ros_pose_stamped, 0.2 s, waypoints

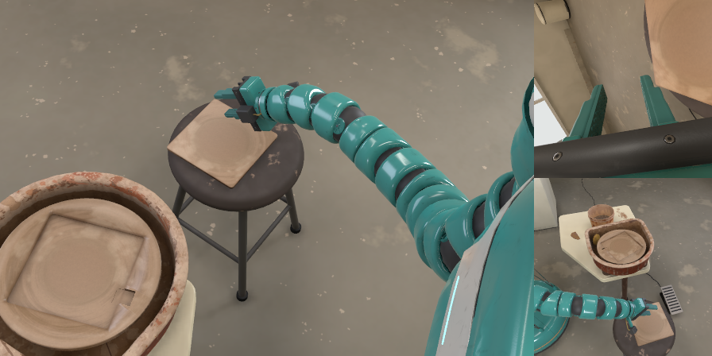R 735 -416 593, 82 2 -57, -57 -1 -82, 40. Camera 187 340 1695, 27 -49 -83, -82 -57 7
pose: {position: {x: 0.7354, y: -0.4163, z: 0.5932}, orientation: {x: -0.634, y: 0.621, z: -0.322, w: 0.330}}
gripper: {position: 0.0399}

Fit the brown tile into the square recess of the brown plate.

pose: {position: {x: 0.7358, y: -0.4158, z: 0.5367}, orientation: {x: -0.637, y: 0.618, z: -0.323, w: 0.329}}
